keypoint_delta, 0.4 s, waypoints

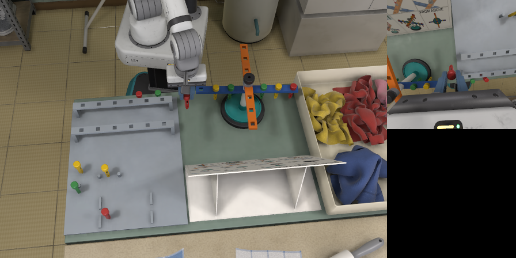R -12 994 696, 0 100 -1, -100 0 -7, 21. Camera 1208, 1 87 50, 100 -1 0

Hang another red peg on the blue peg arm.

R545490575480499494522500509
